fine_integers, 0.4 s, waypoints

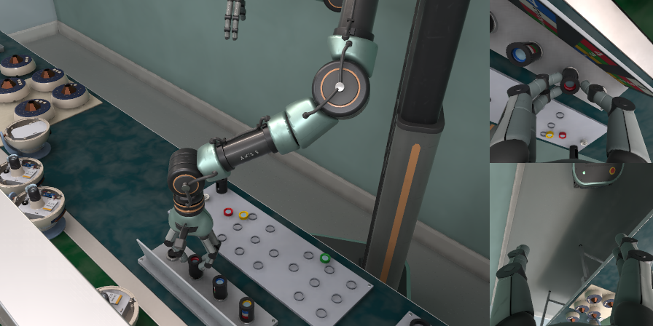R 432 -237 266, 0 0 -100, 0 100 0, 126, tips 0 -75 146, 12 74 147, -12 74 147. L 338 517 57, 0 0 -100, 100 -1 0, 27, tips 0 23 145, 12 -22 146, -12 -21 146. Base. Camera 61 1229 893, 18 -77 -61, -97 -23 1
43242,-23687,26570,6,-31398,36,12610,0,-7488,14559,1152,7362,14674,-1151,7362,14674,33833,51659,5739,22311,22092,-28,2691,0,2254,14517,1151,-2168,14612,-1152,-2126,14626,0,0,0

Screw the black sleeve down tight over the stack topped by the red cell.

43257,-23676,26564,6,-31407,21,12610,0,-7487,14560,1151,7360,14675,-1152,7360,14675,33814,51500,5797,29052,11975,-68,920,0,1702,14335,1152,-1805,14547,-1152,-1686,14544,-4,4,1
